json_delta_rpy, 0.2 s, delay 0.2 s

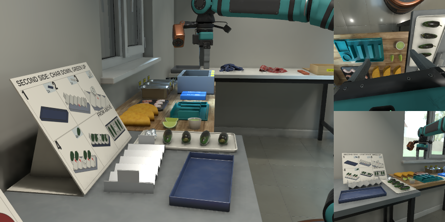R 506 -311 240, 0 0 -100, 0 100 0, 110. Camera 699 957 359, -4 -97 -23, -100 4 -1

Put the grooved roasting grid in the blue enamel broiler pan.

{"arm": {"position": {"x": 7.0, "y": 10.5, "z": -1.9}, "rotation": {"roll": 0.0, "pitch": 0.1, "yaw": -0.5}, "grip": 0.64}}
